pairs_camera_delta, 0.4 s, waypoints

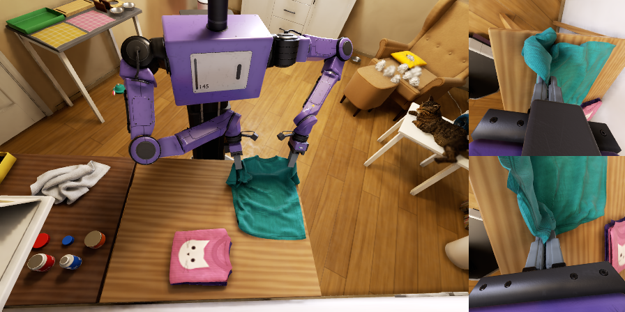R 18 42 929, 15 86 48, 8 47 -88, 7. L 257 35 960, -16 86 48, 3 49 -87, 6. Base. Camera 883, 10 -56 -82

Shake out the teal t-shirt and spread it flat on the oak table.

R: position x=-12 y=-13 z=+72 rotation rx=-2.2 ry=-1.7 rz=-0.4 grip=+1 | L: position x=-12 y=-13 z=+72 rotation rx=-2.5 ry=-1.6 rz=-0.2 grip=-1 | base forward=+0 left=+0 turn_left=+0.0
